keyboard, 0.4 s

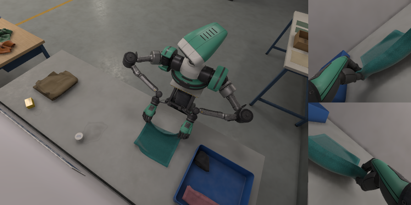R 16 1083 576, -14 97 -22, -48 -26 -83, 0, tips 16 44 122, 21 58 125, 4 56 124, -13 54 122, -27 56 110. L 244 1081 454, -14 96 -24, 48 27 84, 0, tips 17 -42 126, 23 -56 127, 4 -47 126, -13 -46 121, -28 -49 110. Base. Camera 1161, 4 82 57, 100 -5 0

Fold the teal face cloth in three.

L> d1 f1 s1
